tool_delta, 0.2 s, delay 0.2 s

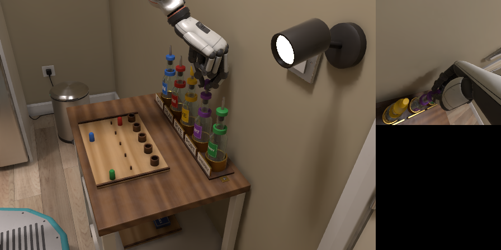R 80 442 880, 3 100 -3, 94 -4 -33, 4, tips 22 52 176, 34 77 178, 9 77 178, -14 61 79, -31 59 72. Base. Camera 690, 3 56 83, 100 -5 0

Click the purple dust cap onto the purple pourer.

R501499501500500500507t500496500i500503500m500504500r499500500l501500500 B500500500
